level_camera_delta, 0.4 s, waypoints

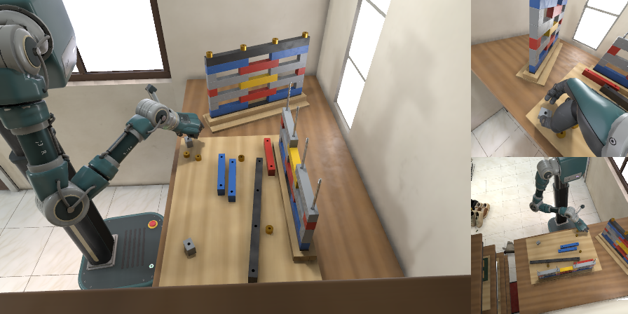R -183 670 821, -16 91 38, 92 0 38, 33, tips 15 23 124, 23 71 126, 6 71 125, -10 40 66, -21 39 59. Base. Camera 743, -1 70 72, 100 2 0

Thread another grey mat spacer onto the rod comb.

R500519499500500500501t500499500m500500500r500500500l501500500 B500500500
